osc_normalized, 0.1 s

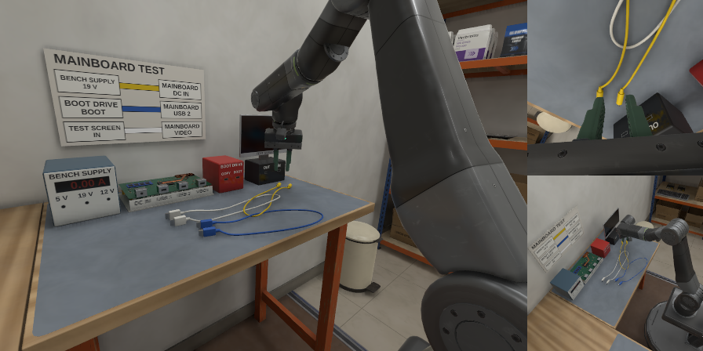R 634 -220 87, 19 -18 -97, 68 73 0, 26. Base. Camera 68 310 263, 75 -61 -26, -62 -78 3

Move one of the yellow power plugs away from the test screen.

[0.069, -0.049, -0.053, 0.024, 0.019, -0.079, 0.54, 0.000, 0.000, 0.000]
